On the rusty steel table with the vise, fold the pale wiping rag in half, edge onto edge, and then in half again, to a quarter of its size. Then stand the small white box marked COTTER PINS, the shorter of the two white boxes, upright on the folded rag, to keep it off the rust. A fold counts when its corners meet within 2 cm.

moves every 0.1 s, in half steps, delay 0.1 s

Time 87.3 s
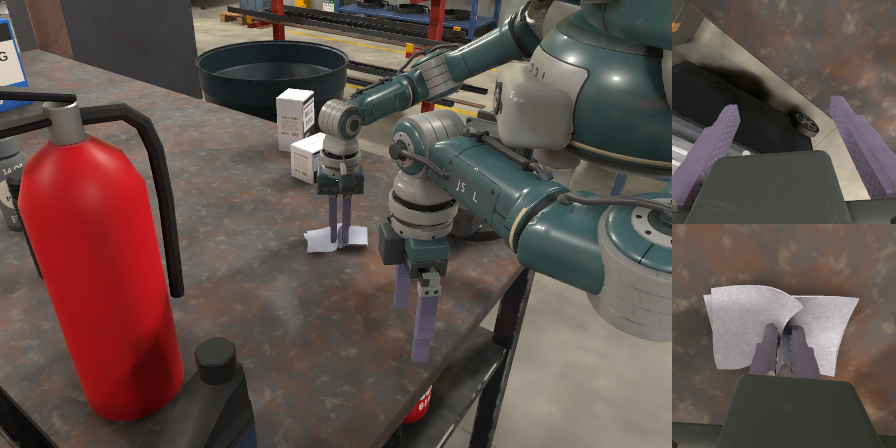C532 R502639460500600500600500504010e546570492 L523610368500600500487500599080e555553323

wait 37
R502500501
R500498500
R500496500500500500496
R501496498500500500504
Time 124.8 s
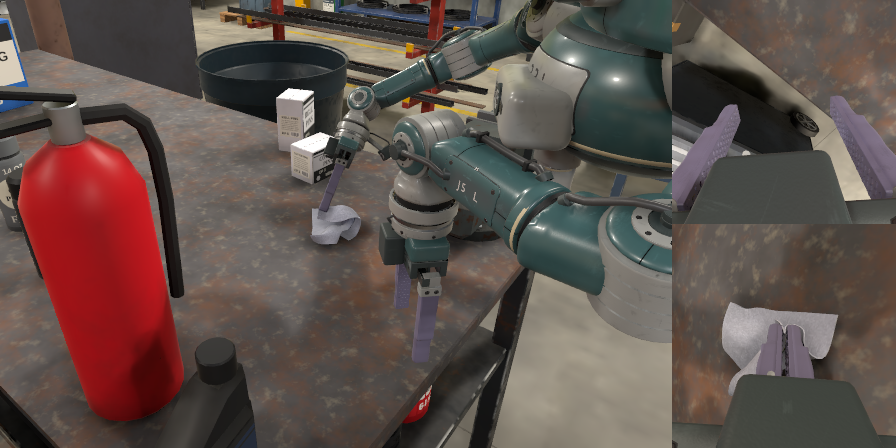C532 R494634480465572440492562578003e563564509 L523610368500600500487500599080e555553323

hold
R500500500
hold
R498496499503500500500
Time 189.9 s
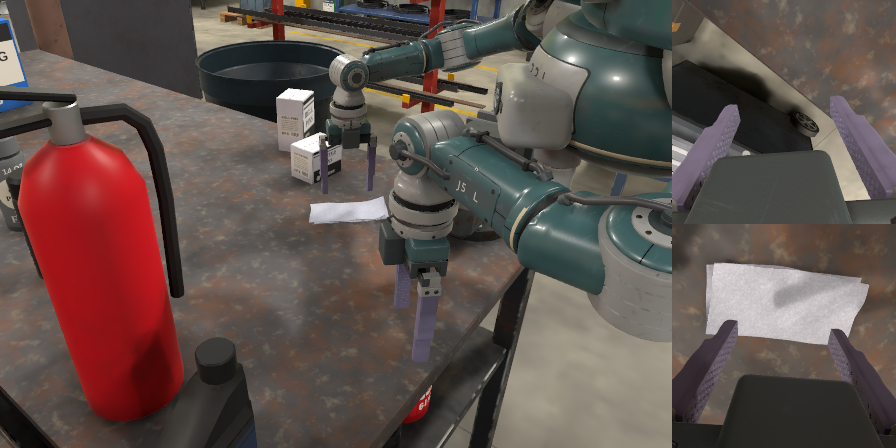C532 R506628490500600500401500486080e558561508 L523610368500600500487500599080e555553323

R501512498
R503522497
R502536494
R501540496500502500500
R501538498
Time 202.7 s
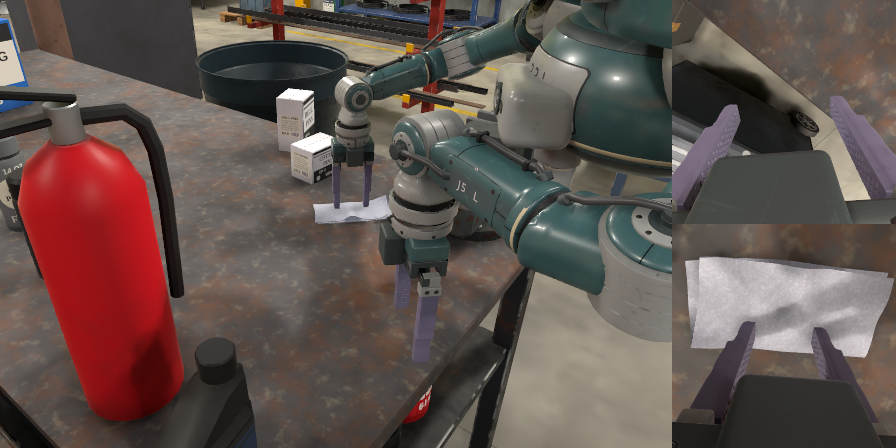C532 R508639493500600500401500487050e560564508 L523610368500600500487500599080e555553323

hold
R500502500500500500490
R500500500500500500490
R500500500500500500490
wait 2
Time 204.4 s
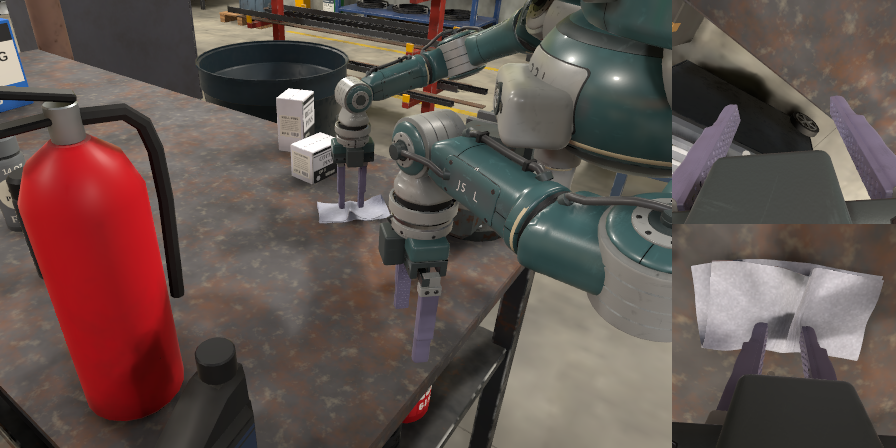C532 R508639493500600500401500487028e560564508 L523610368500600500487500599080e555553323

hold
hold
R500502500500500500512
hold
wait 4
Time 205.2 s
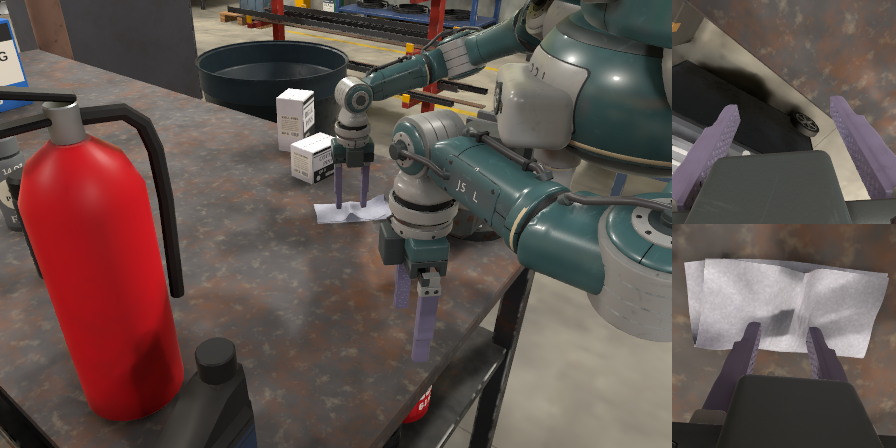C532 R508639493500600500401500487040e560564508 L523610368500600500487500599080e555553323

R502500501500500500512
hold
hold
hold
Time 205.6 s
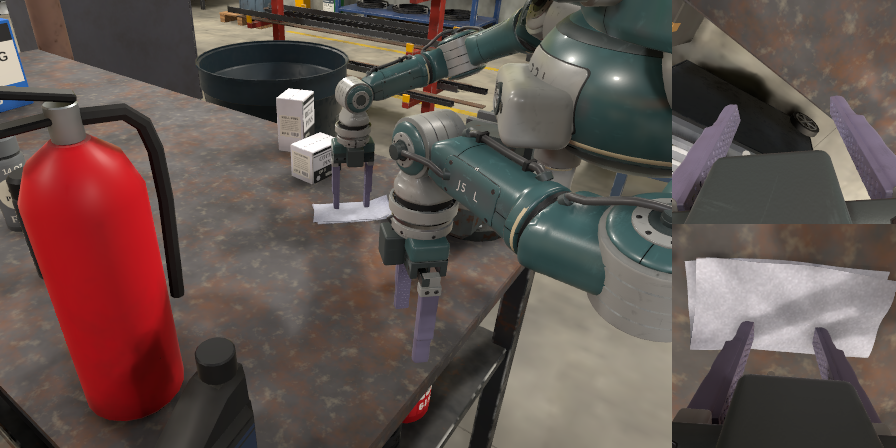C532 R508639493500600500401500487052e560564508 L523610368500600500487500599080e555553323

R500502500
hold
R500500500
R500496500
R500490497500500500514
R500482494
R501480490500500500528
R499480489
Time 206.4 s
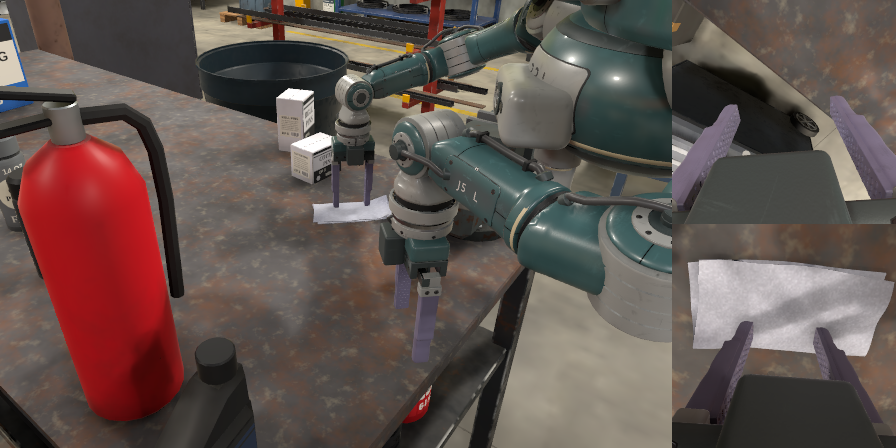C532 R509637492500600500401500487058e560564508 L523610368500600500487500599080e555553323

R499486489
hold
hold
hold
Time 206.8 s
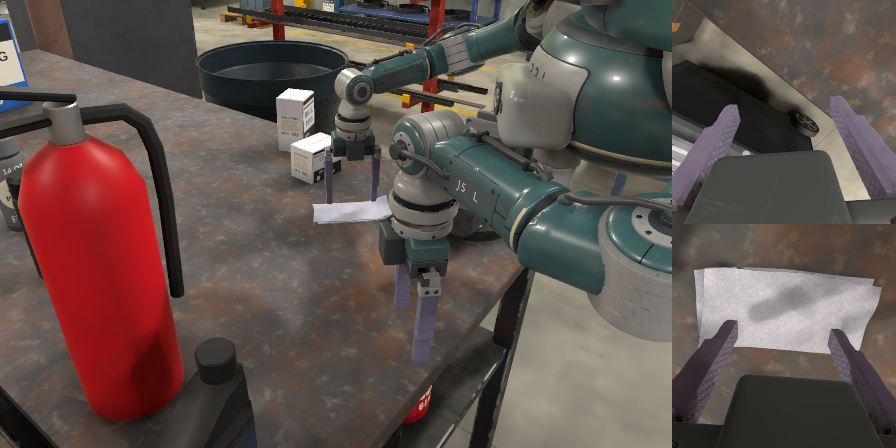C532 R508634491500600500401500487080e560563508 L523610368500600500487500599080e555553323

R498508499
R498514499
R498518499
R498518499
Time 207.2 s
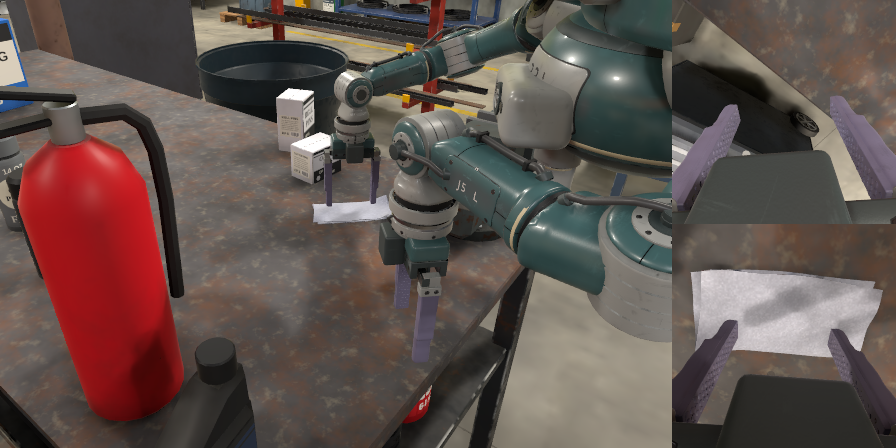C532 R508636490500600500401500487080e560564508 L523610368500600500487500599080e555553323

R498516499
R498512499
hold
R500502500
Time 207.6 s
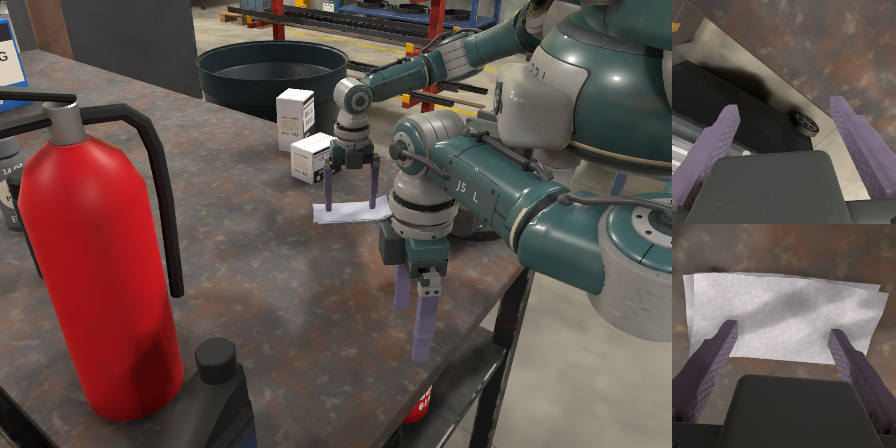C532 R508639490500600500401500487080e559565507 L523610368500600500487500599080e555553323

R500502500500500500490
R500502500500500500490
R500502500500500500490
hold
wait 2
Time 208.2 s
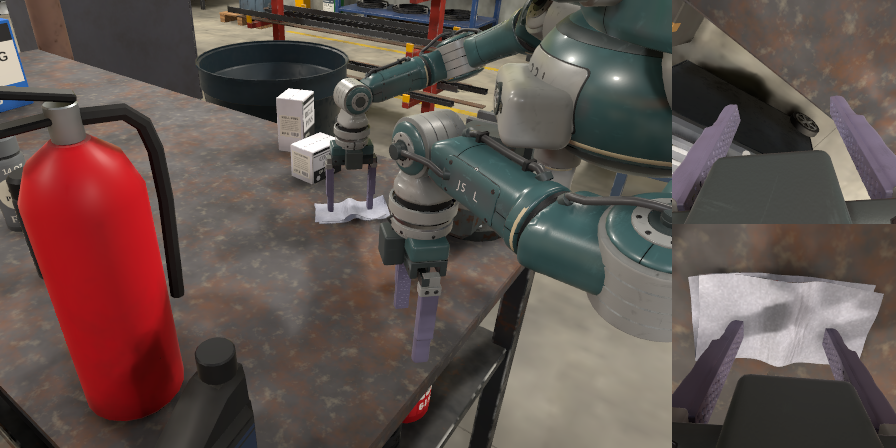C532 R508639490500600500401500487070e559565507 L523610368500600500487500599080e555553323

R502502501500500500490
R502502501500500500490
R502502501500500500490
hold
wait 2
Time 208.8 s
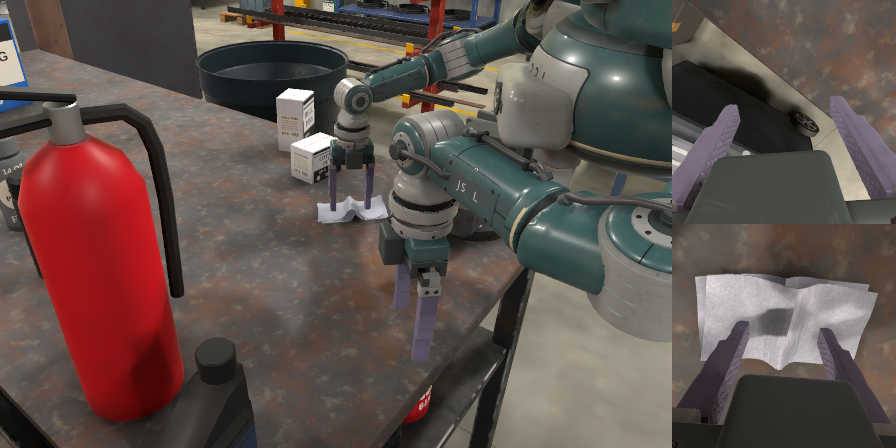C532 R508639490500600500401500487060e559565507 L523610368500600500487500599080e555553323

R501502498500500500490
R501502498500500500490
hold
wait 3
R500502500500500500490
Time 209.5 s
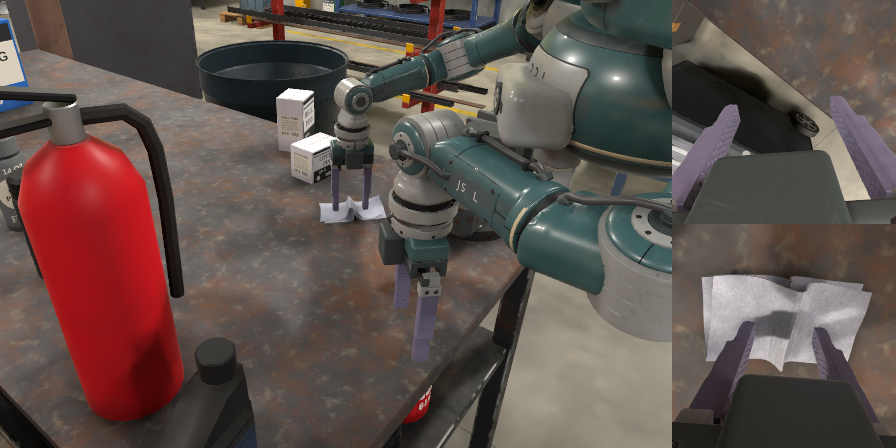C532 R508639490500600500401500487050e559565507 L523610368500600500487500599080e555553323

R500502500500500500490
hold
hold
R501502498500500500490
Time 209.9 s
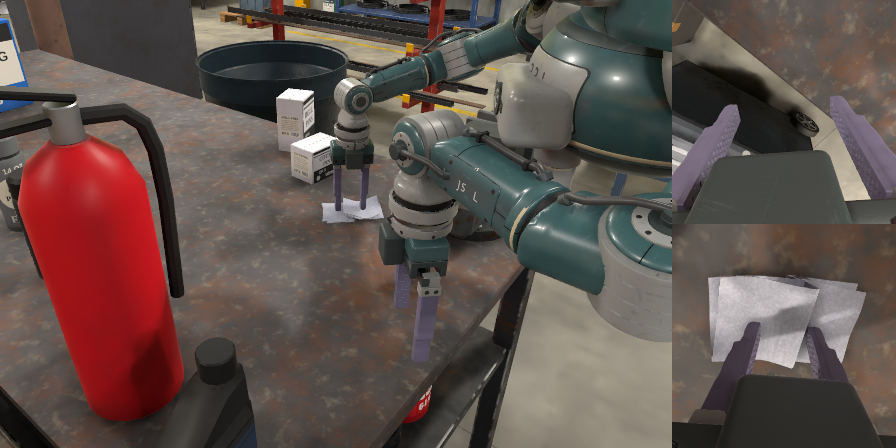C532 R508639490500600500401500487041e559565507 L523610368500600500487500599080e555553323

R501502498500500500490
hold
R500502500498500499503
hold
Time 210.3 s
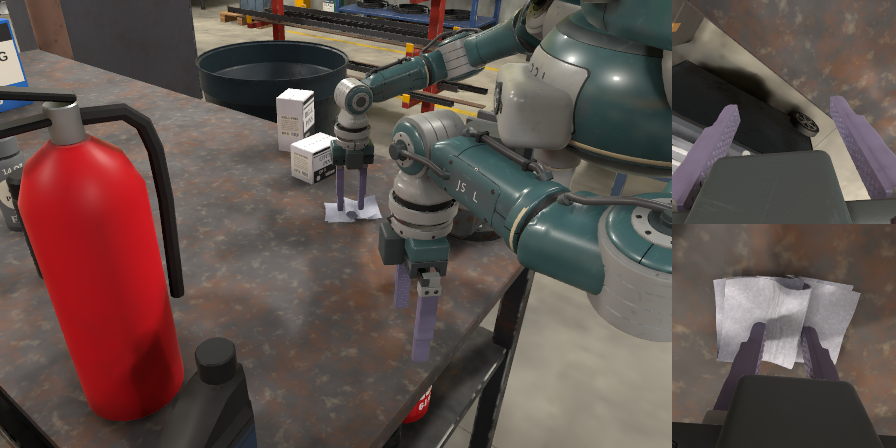C532 R508639490499600500401499487031e559565507 L523610368500600500487500599080e555553323

hold
hold
hold
hold
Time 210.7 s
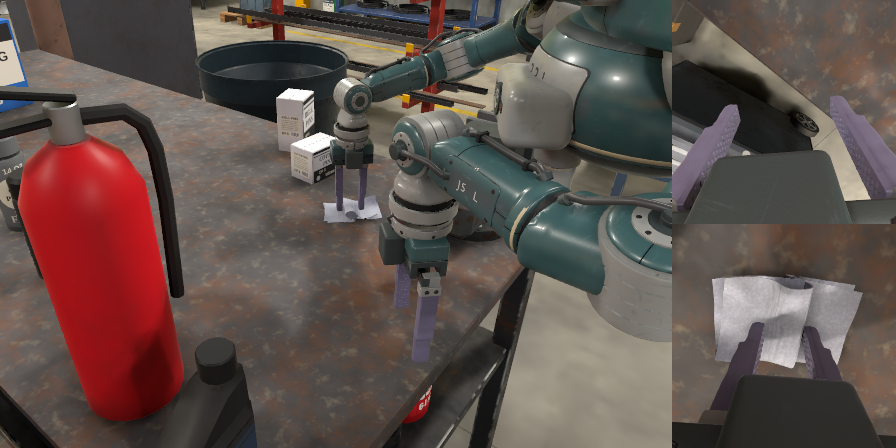C532 R508639490500600499401500487034e559565507 L523610368500600500487500599080e555553323

hold
R501500498
hold
R500498500
hold
R500498500
R500498500
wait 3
R500502500
hold
R500504500
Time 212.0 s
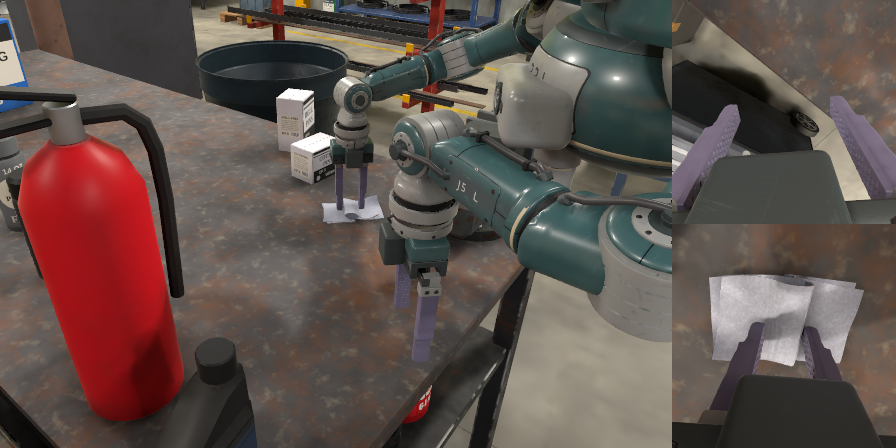C532 R508638490500600499401500487034e559565507 L523610368500600500487500599080e555553323

R500504500500500500507
hold
hold
hold
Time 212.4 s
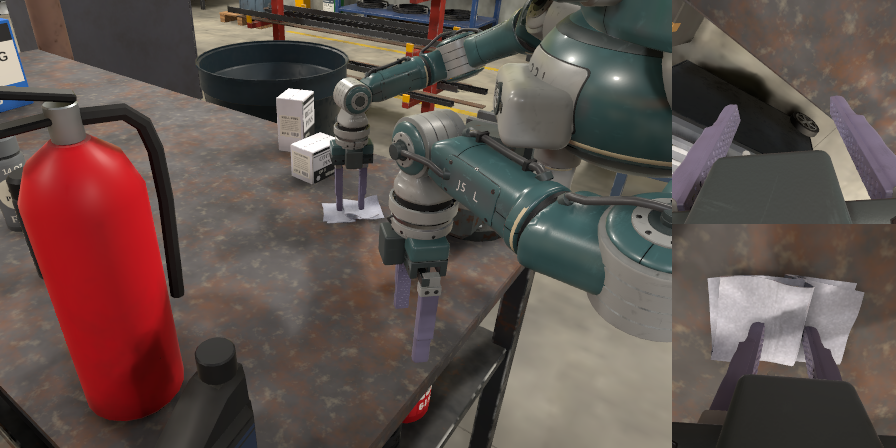C532 R508639490500600499401500487037e559565507 L523610368500600500487500599080e555553323

R500502500500500500507
hold
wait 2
R501498498
R501496498500500500490
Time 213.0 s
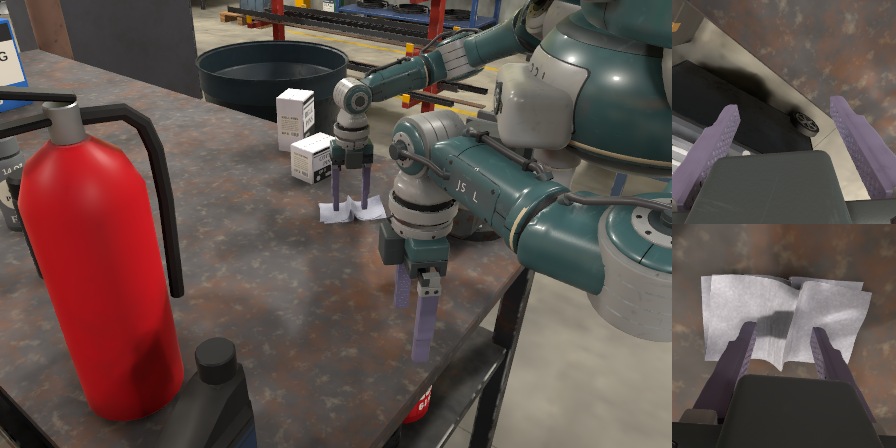C532 R508639490500600499401500487047e559565507 L523610368500600500487500599080e555553323

R500496500500500500490
R500498500500500500490
hold
R500500500
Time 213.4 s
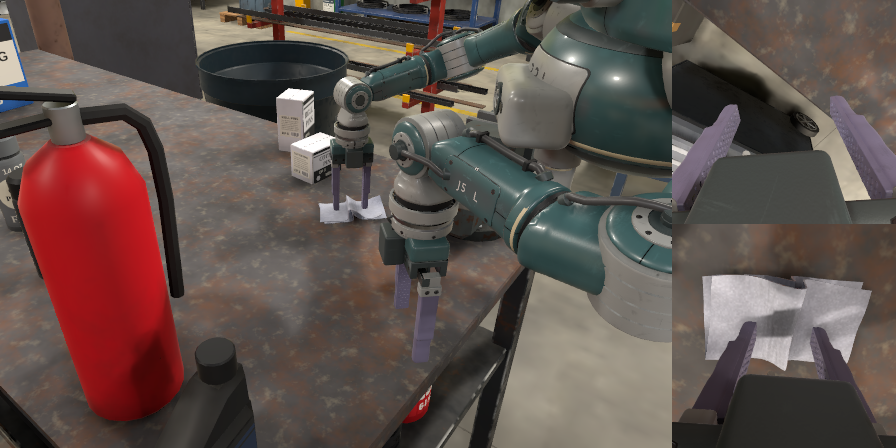C532 R508638490500600499401500487047e559565507 L523610368500600500487500599080e555553323

R500500500500500500490
R500500500500500500490
R500500500500500500490
hold
hold
